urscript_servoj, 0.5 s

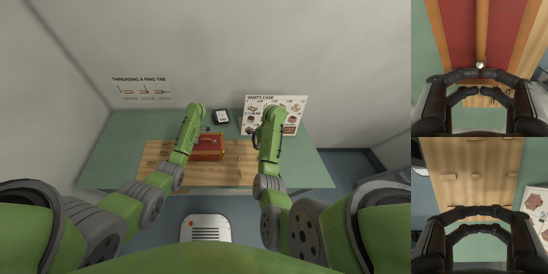R joints 13 7 31 77 118 151 104, 515 -298 187, 0 0 -100, 100 1 0, 0, tips 19 -7 128, 18 4 128, -18 6 128, -18 -6 129. L joints -18 29 2 75 118 140 141, 562 80 160, 0 14 -99, -100 -1 0, 2, tips 18 9 131, 18 -9 131, -18 -8 131, -18 8 130. Torso joints 842. Base. Head 0 56. Camera 106 0 877, 56 0 -83, 0 -100 0
servoj([0.2276, 0.1169, 0.5341, 1.3364, 2.0512, 2.6296, 1.8182]) # right
rq_move(255) # right
set_thumb([0.019, -0.007, 0.128]) # right
set_index([0.018, 0.004, 0.128]) # right
set_middle([-0.018, 0.006, 0.128]) # right
set_ring([-0.018, -0.006, 0.129]) # right
servoj([-0.3082, 0.5145, 0.0332, 1.3146, 2.0551, 2.4456, 2.4696]) # left
rq_move(251) # left
set_thumb([0.018, 0.009, 0.131]) # left
set_index([0.018, -0.009, 0.131]) # left
set_middle([-0.018, -0.008, 0.131]) # left
set_ring([-0.018, 0.008, 0.130]) # left
set_torso([0.842])
set_base([0.000, 0.000, 0.0000])
set_head([0.0008, 0.9775])

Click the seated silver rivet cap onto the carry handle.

servoj([0.2274, 0.1288, 0.5258, 1.3279, 2.0559, 2.6231, 1.8234]) # right
rq_move(254) # right
set_thumb([0.019, -0.010, 0.129]) # right
set_index([0.018, 0.007, 0.129]) # right
set_middle([-0.018, 0.007, 0.129]) # right
set_ring([-0.018, -0.007, 0.129]) # right
servoj([-0.2999, 0.5265, 0.0027, 1.2932, 2.1290, 2.3696, 2.5264]) # left
rq_move(255) # left
set_thumb([0.019, 0.001, 0.126]) # left
set_index([0.018, 0.004, 0.124]) # left
set_middle([-0.018, 0.006, 0.123]) # left
set_ring([-0.018, -0.005, 0.123]) # left
set_base([0.000, 0.000, 0.0001])
set_head([0.0034, 0.9776])
